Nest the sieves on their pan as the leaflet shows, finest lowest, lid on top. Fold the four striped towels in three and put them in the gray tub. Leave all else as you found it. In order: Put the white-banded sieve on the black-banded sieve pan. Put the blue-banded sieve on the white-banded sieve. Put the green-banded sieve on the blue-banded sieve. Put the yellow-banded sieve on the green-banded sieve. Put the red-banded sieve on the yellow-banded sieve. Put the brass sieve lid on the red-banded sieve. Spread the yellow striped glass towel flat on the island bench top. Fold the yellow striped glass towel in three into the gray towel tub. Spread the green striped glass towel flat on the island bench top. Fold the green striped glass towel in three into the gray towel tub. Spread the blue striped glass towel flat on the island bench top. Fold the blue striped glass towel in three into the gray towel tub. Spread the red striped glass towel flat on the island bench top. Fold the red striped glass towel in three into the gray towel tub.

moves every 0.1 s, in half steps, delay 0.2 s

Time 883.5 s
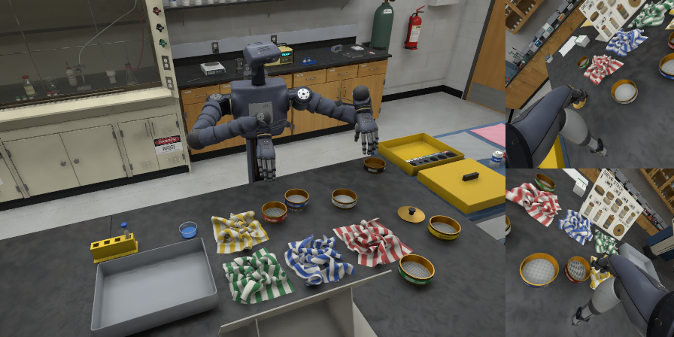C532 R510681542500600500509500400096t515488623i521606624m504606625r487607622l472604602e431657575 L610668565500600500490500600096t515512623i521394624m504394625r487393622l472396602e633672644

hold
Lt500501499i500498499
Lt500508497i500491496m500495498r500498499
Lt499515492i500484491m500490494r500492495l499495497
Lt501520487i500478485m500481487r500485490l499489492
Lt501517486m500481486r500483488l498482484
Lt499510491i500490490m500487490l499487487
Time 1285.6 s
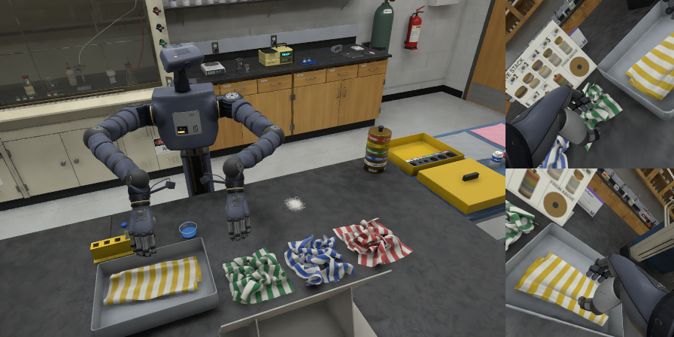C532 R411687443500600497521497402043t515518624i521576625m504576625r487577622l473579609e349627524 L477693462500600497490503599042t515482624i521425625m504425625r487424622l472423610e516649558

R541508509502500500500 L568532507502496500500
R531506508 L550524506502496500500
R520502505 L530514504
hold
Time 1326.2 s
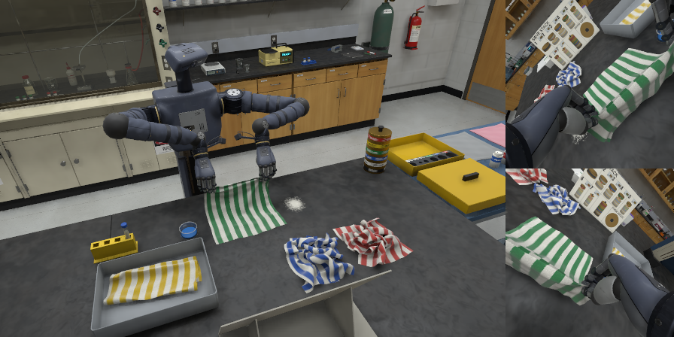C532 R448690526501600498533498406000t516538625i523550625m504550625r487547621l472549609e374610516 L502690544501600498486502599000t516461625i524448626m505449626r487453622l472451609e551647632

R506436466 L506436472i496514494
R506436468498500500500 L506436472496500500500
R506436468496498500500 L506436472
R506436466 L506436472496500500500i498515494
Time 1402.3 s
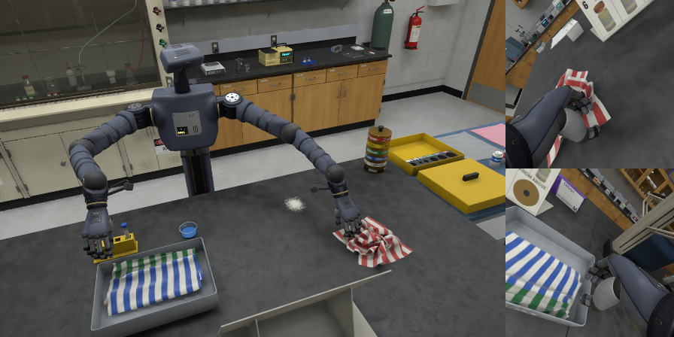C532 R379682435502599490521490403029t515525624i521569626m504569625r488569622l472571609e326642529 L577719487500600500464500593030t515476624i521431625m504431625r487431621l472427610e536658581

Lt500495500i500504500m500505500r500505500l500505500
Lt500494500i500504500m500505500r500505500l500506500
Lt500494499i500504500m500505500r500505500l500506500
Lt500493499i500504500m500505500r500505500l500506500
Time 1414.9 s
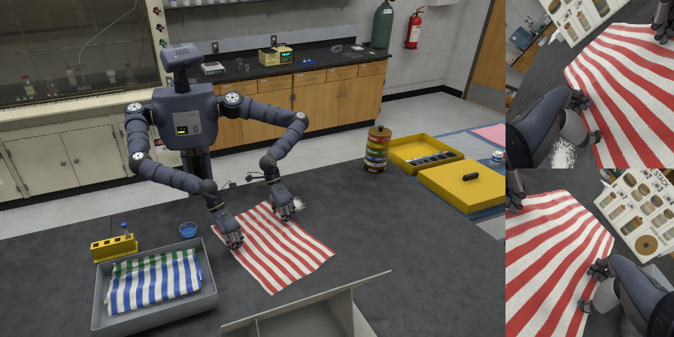C532 R471719480500600500566500425052t515513624i521580626m504580625r488580622l472582609e381659529 L517719513500600499451501587051t515486624i521420625m504420625r488420622l472418609e547655603

Ri500494500m500495500r500495500l500494500 Lt500496500i500505500m500505500r500505500l500504500
Rt500505500i500494500m500495500r500495500l500494500 Lt500496500i500505500m500504500r500506500l500504500
Rt500505500i500494500m500495500r500495500l500495500 Lt500496500i500505500m500504500r500506500l500504500
Rt500505500i500494500m500495500r500495500l500495500 Lt500496500i500505500m500504500r500506500l500505500
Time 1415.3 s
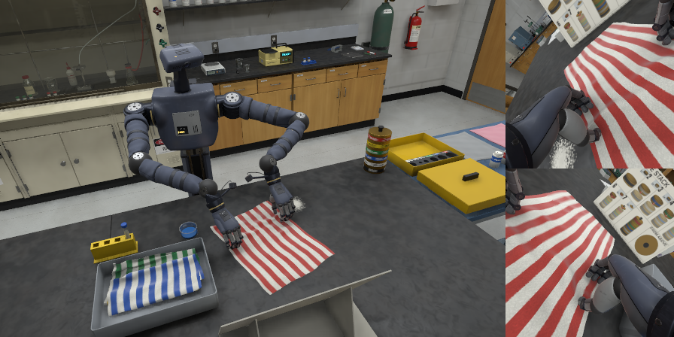C532 R471719480500600500566500425041t515517625i521573626m504573625r488573622l472573609e381659529 L517719513500600499451501587041t515482624i521426625m504427625r488427622l472423609e547655603

Rt500505500i500494500m500495500r500495500l500495500 Lt500496500i500505500m500504500r500506500l500505500
Rt500506500i500494500m500495500r500495500l501495500 Lt500495500i500505500m500504500r500506500l500505500
Rt500506500i500494500m500495500r500495500l501495500 Lt501495500i500505500m500504500r500506500l501506500
Rt500506500i500494500m500495500r500495500l500495500 Lt501495500i500505500m500504500r500506500l501506500
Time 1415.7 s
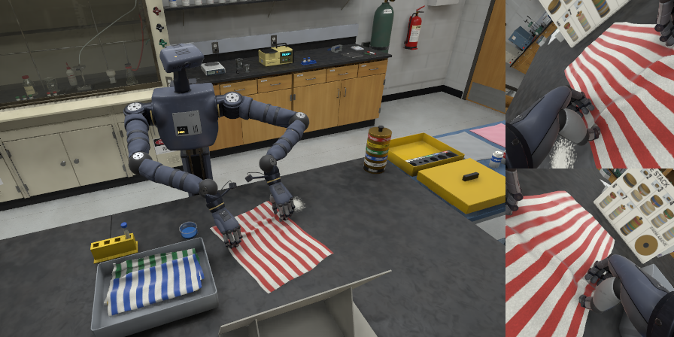C532 R471719480500600500566500425032t515521625i521567626m504568625r488568622l472567609e381659529 L517719513500600499451501587034t515479624i521431625m504431625r488434622l472428609e547655603

Rt500507499i500493499m500495500r500495500l500495500 Lt501495500i500505500m500504500r500506500l500506500
Rt501507499i500493499m500495500r500495500l500495500 Lt500495500i500505500m500504500r500506500l500505500
Rt501506500i500494500m500495500r500495500l500495500 Lt500494500i500505500m500504500r500506500l500505500
Ri500495500m500495500r500495500l500495500 Lt500494500i500506500m500504500r500506500l500506500
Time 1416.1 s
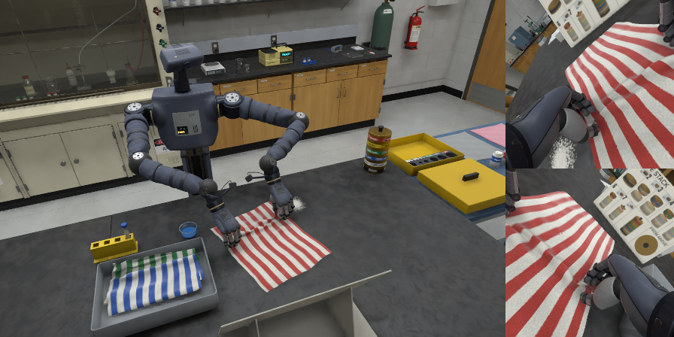C532 R471719480500600500566500425018t514527625i521559626m504561625r488561622l472560609e381659529 L517719513500600499451501587023t515474625i521437626m504436625r488442622l473436609e547655603

Rt500504500i500495500m500495500r500495500l500495500 Lt500494500i500506500m500504500r500506499l500506500
R498506500t500506500i500494499m500495500r500495500l500495500 Lt500494500i500506500m500505500r500506499l500506500
Rt500506500i500494499m500495500r500495500l500495500 Lt500493499i500507499m500505500l500506500
Rt500506500i500495499m500495500r500495500 Lt500493499i500507499m500505500r500502500l500506500
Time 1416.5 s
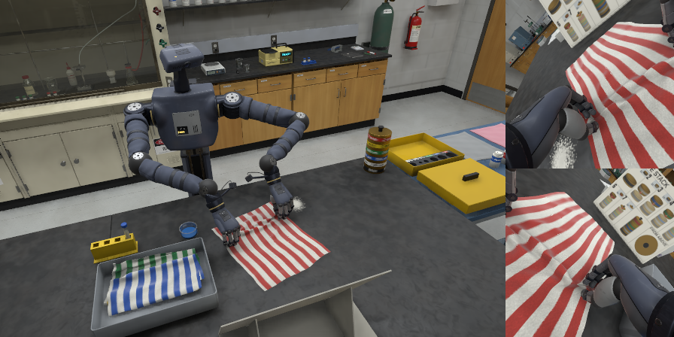C532 R471719480500600500566500425007t515532625i521553626m504555626r488555622l472554609e381659529 L517719513500600499451501587012t515469625i521443626m504441625r488449622l472443610e547655603

Rt500502499m500494499r500495500 Lt500493500i500507499m500505500
Rt501509497i499495498m500497498 Li500506499m500505500
Rt502517494i499491496m500496497 Lt500498500m500505500
Rt503525491i498487495m501495497 Li499504499m500506499
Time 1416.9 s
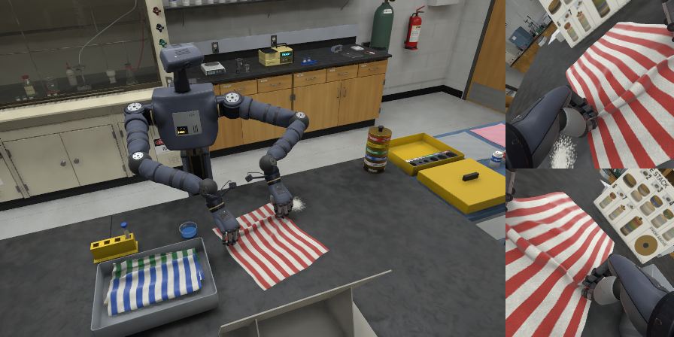C532 R471718480500600500566499425001t515534625i522551626m504551626r487549622l472549609e381659529 L517719513500600499451501587001t515464625i521448626m504447625r487453621l472450610e547655603

Rt503526491m501493497 Lt501487496i499507497m500503498
Lt502478493i498511496m500504497
Ri500486494 Lt503471489i498514494m500505496
hold
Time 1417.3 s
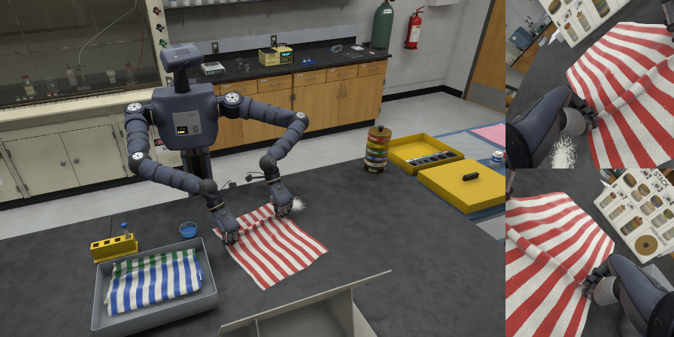C532 R471719480500600500566500425000t514536625i520551626m504551626r487547622l472549609e381659529 L517718513500600499451501587000t515465626i521450626m504449626r487453621l472451610e547655603

Rt503525490
L502508500
hold
R500506498 L502506500
R500502498 L502502498
R500492498500502500500 L504494498
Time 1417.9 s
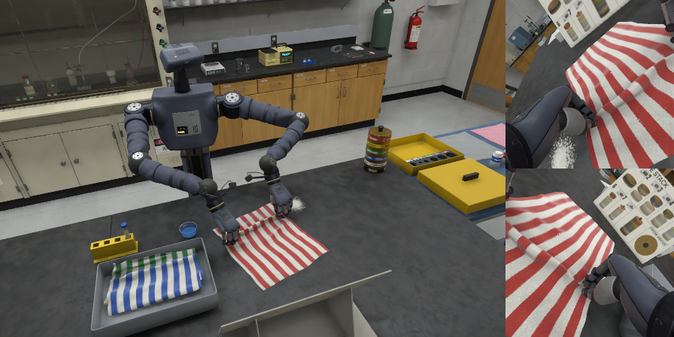C532 R471719480500600500566499425000t515536625i522551626m504551626r487548622l472549609e381659529 L517719513500600499451500587000t513462625i517449626m503447625r487453621l472451610e547655603

R500476496 L504476496
R500460496500502500500 L502458496500502500500
R500444496500504500500 L502442494
R500432496498504500500 L503434492500502498500
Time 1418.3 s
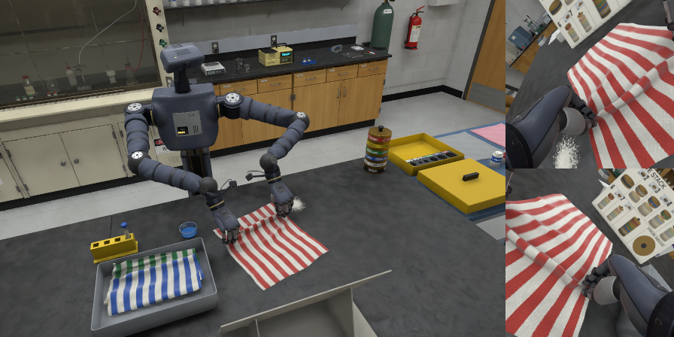C532 R471715479500600500565500424000t515536625i522551626m504551626r487548622l472549609e380657528 L517715512500600500452500587000t513462625i517449626m503447625r487453621l472451610e547654603

R500428494498504500500 L503428488498504498500
R498428494498504498500 L503428486496504498500
R498428494496504498500 L503428486496504498500
R496428494496506498500e496470496 L501428486496506498500
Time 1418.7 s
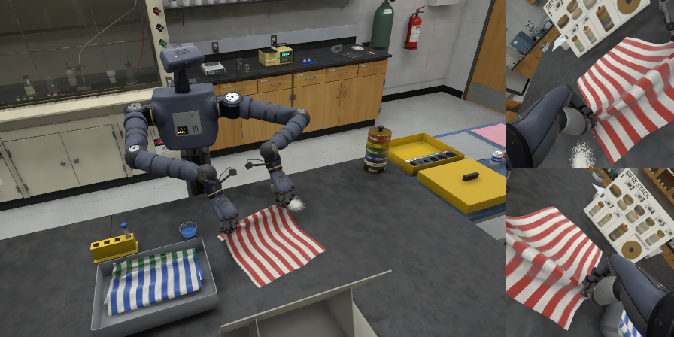C532 R471701478501600499563498422000t515536625i522551626m504551626r487548622l472549609e380650527 L518700510501600499454501589000t513462625i517449626m503447626r487453621l472451610e548650603

R497428492496506498500 L503428484496506498500
R497428492496506498500 L503428484496506498500
R497428492496506496500 L501428484494506500500
R496428494496506496500 L501428484494506500500e499476490
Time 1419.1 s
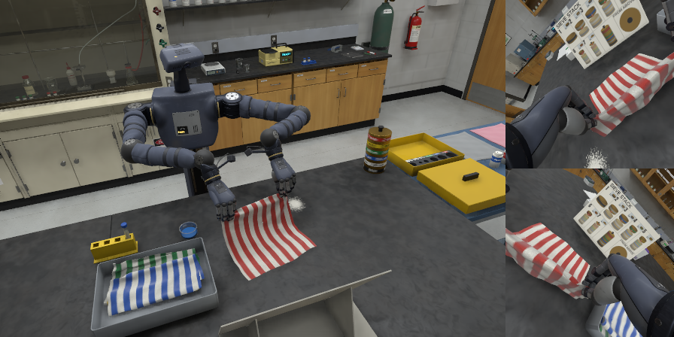C532 R470684476502600495559495420000t515536625i522551626m504551626r487548622l472549609e378643526 L519685507502600496457505590000t513462625i517449626m503447626r487453621l472451610e548646602

R496428494494504498500 L503428484494504498500
R496428494494504498500 L503428484494504498500
R497428492496506498500 L501430486496506498500
R499428492496506498500 L501428484496506498500
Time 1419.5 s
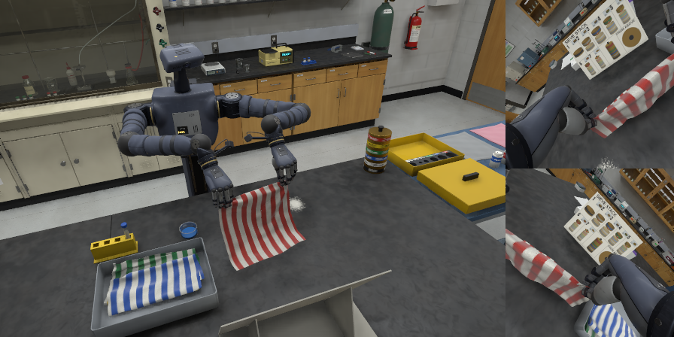C532 R470668475505600491556490418000t515536625i522551626m504551626r487548622l472549609e378634525 L520668503503600491461509592000t513462625i517449626m503447625r487453621l472451610e547642599

R497428492494506496500 L501428484494506498500
R493428491494506496500 L497428482494506498500
R485430489496506498500 L491430479494506498500
R477434486496506498500 L482434477494506498500
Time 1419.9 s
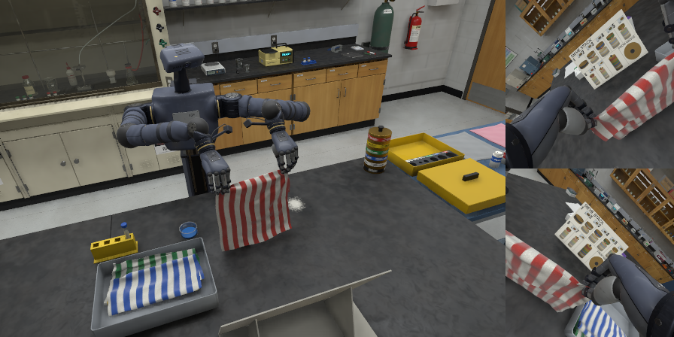C532 R469652473507599487552486416000t515536625i522551626m504551626r487548622l472549609e379626526 L520653499504599487466513593000t513462625i517449626m503447625r487453621l472451610e546638595

R461446481496508498500 L468448472496508498500e481472462
R448460474498508498500 L452460466496508498500
R438472473498506498500 L442472466498508498500
R432482473498506500500 L436480465498508500500
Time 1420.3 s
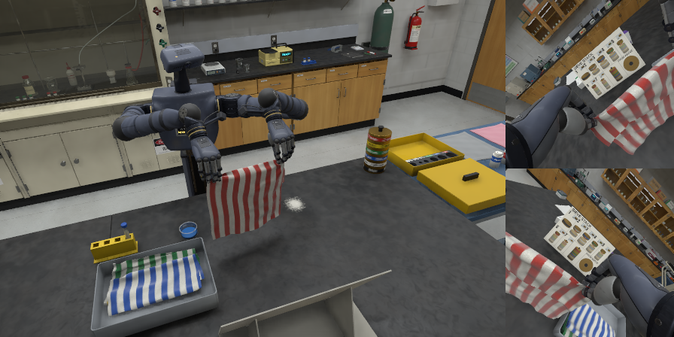C532 R463639469508598484547482413000t515536625i522551626m504551626r487548622l472549609e376619527 L515640494505599484471517594000t513462625i517449626m503447625r487453621l472451610e543633588

R432488473500506500500 L436486465498508500500
R434488473500506500500e456508493 L436488465498508500500
R434488473500506500500e456508495 L436490467498508500500
R432490473500506500500 L436490467498508500500
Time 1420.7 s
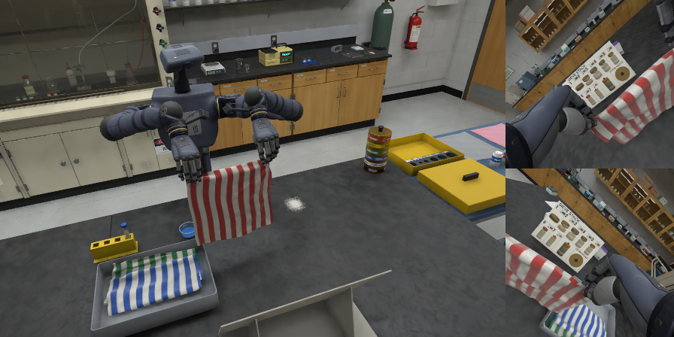C532 R448635463508598483543481412000t515536625i522551626m504551626r487548622l472549609e366618526 L501635486504598482477518596000t513462625i517449626m503447625r487453621l472451610e536630578

R430490473498508500500 L436490465498508500500
R432490475498508500500 L434490467500508500500
R432490475500506500500 L434492467500508500500
R432492473500506500500 L434492467498508500500e456484465
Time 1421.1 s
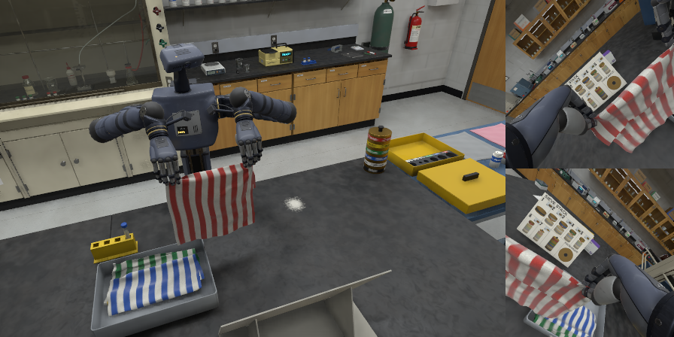C532 R433633457507598482538480410000t515536625i522551626m504551626r487548622l472549609e355619525 L486633478503598481483519597000t513462625i517449626m503447625r487453621l472451610e528627568

R432494473500506500500 L434494467498508500500
R432494475500506500500 L434494469498508500500
R432496475500508500500 L434498471500506500500
R432498475500508500500 L432498471498506500500
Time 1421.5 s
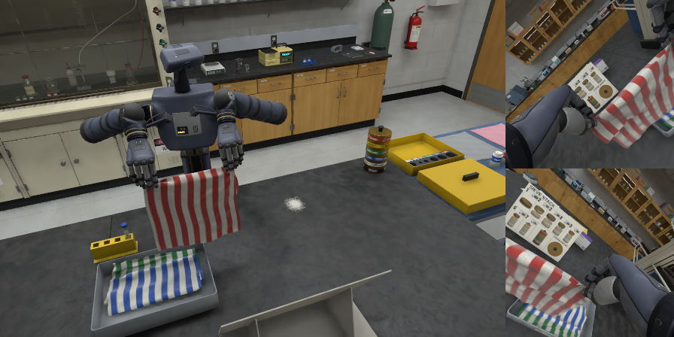C532 R418631451507598482534480408000t514536625i522551626m504551626r487548622l472549609e346619526 L472632471502598481489519598000t513462625i517449626m503447625r487453621l472451610e518624560

R432500475500506500500 L432500471498508500500
R432500475500506500500 L434500471500508500500
R432500475500508500500 L434500471500508500500
R432500477500508502500 L432500471498508500500e443488480
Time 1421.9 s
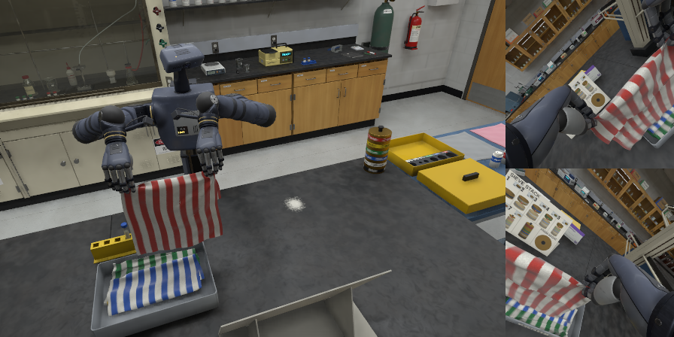C532 R402631445506598481529480406000t514536625i522551626m504551626r487548622l472549609e339620527 L457632464501598481494519598000t513462625i517449626m503447625r487453621l472451610e506623553

R432502477500506502500 L434500473498506500500e441486482
R436500477500506500500 L438500473498506500500e441490484
R445500480500506500500 L445502478500506500500
R455500485 L457500483500504500500
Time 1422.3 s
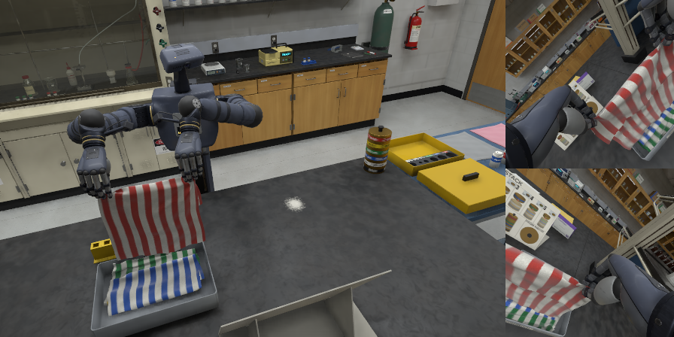C532 R387631440504598481524481405000t514536625i522551626m504551626r487548622l472549609e333621529 L442632458500598481500519598000t513462625i517449626m503447625r487453621l472451610e493621548

R473500490498502500500 L473500488
R484500495498502500500 L484500493498502502500
L494498498
hold
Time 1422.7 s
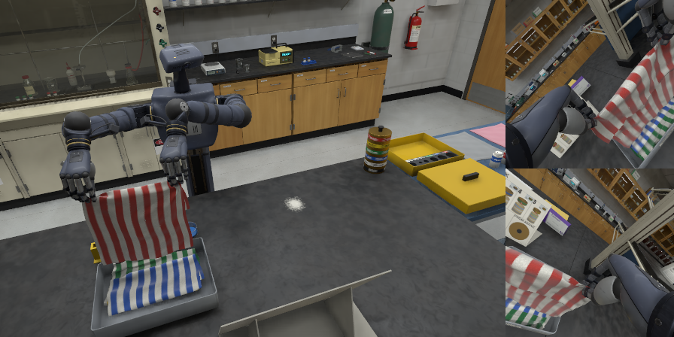C532 R378631437504598480521480404000t514536625i522551626m504551626r487548622l472549609e329622530 L433632454500598481502519598000t513462625i517449626m503447625r487453621l472451610e482619546

hold
hold
hold
hold
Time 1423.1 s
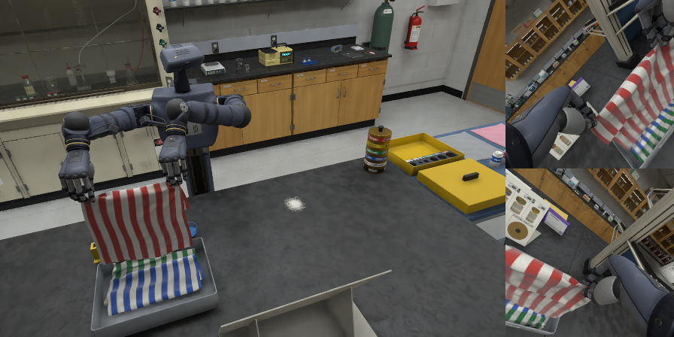C532 R378631437504598480521480404000t514536625i522551626m504551626r487548622l472549609e329622530 L433632454499598480503520598000t513462625i517449626m503447625r487453621l472451610e482620546

hold
hold
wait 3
R498506502 L500506502
R498514504 L500512506
